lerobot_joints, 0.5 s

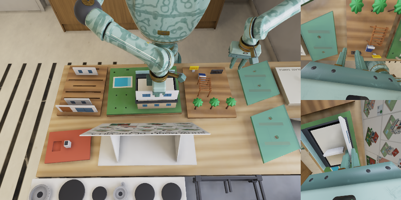R joints 92 5 -106 77 -117 90 -53, 474 7 159, 1 -3 -100, 99 16 0, 5. L joints 108 82 -125 135 -130 88 25, 300 338 172, 0 0 -100, -8 -100 0, 26. Torso joints 407. Base. Camera 915 48 878, -49 -8 -87, -13 99 -2
{"right_j1.pos": 91.6, "right_j2.pos": 5.0, "right_j3.pos": -105.5, "right_j4.pos": 77.0, "right_j5.pos": -116.8, "right_j6.pos": 90.3, "right_j7.pos": -53.5, "right_grip.pos": 5, "left_j1.pos": 107.6, "left_j2.pos": 81.6, "left_j3.pos": -124.5, "left_j4.pos": 135.1, "left_j5.pos": -129.9, "left_j6.pos": 87.6, "left_j7.pos": 25.0, "left_grip.pos": 24, "t1.pos": 406.7, "forward.pos": 0.0, "left.pos": 0.0, "turn_left.pos": 0.0}

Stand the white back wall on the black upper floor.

{"right_j1.pos": 90.6, "right_j2.pos": 4.4, "right_j3.pos": -106.0, "right_j4.pos": 75.2, "right_j5.pos": -116.4, "right_j6.pos": 89.9, "right_j7.pos": -54.5, "right_grip.pos": 0, "left_j1.pos": 107.6, "left_j2.pos": 81.6, "left_j3.pos": -124.5, "left_j4.pos": 135.2, "left_j5.pos": -129.9, "left_j6.pos": 87.7, "left_j7.pos": 25.0, "left_grip.pos": 24, "t1.pos": 406.7, "forward.pos": 0.0, "left.pos": -0.1, "turn_left.pos": 0.0}
